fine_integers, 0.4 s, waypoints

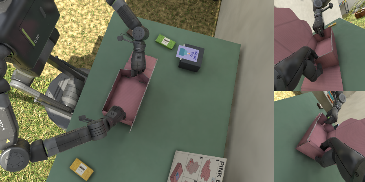R 417 -170 45, 22 2 -97, 14 99 5, 3, tips 15 34 124, 22 51 123, 6 53 122, -11 44 56, -22 42 51. L 416 81 38, -4 -32 -95, -30 91 -30, 0, tips 17 -37 106, 19 -51 108, 6 -45 63, -10 -43 56, -22 -42 50. Base. Camera 544 -383 1153, -7 32 -94, 96 29 3
41740,-16979,4512,2101,29097,568,325,1500,3376,12354,2156,5130,12308,648,5271,12244,-1055,4407,5582,-2191,4202,5096,41632,8086,3803,4548,-29780,4861,0,1671,-3721,10585,1912,-5107,10831,631,-4543,6272,-997,-4304,5567,-2211,-4175,5019,0,0,0

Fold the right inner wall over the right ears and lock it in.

41632,-17125,2961,2337,31179,558,18,1840,6615,10851,2013,4077,11831,561,4254,11723,-1042,4313,5648,-2144,4209,5117,41265,7908,2918,4450,-29562,4743,0,2062,-5550,9407,2369,-3354,9451,628,-4540,6288,-1005,-4304,5612,-2152,-4119,5142,5,8,1
